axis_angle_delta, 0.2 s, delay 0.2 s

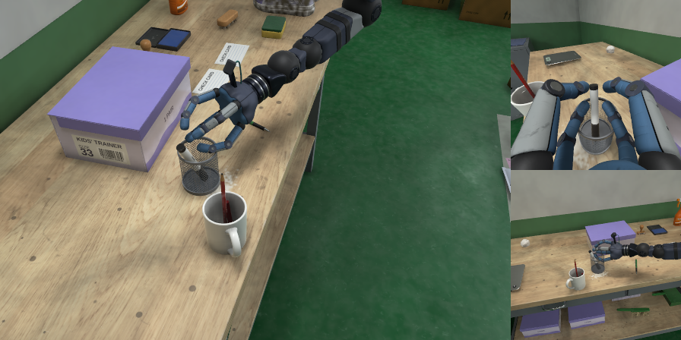R 352 -197 136, 86 -48 -19, -47 -55 -69, 34, tips 0 -25 146, 25 0 147, 1 25 146, -25 0 147. Base. Camera 953 114 698, -68 -21 -70, -30 95 0

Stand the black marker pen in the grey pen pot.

position: -1.8 1.0 2.5; gripper: 5.8; thumb: 0.0 -1.4 0.0; index: 1.3 0.0 0.0; middle: -0.1 1.3 0.0; ring: -1.3 0.0 0.0
base: 0.0 0.0 0.0
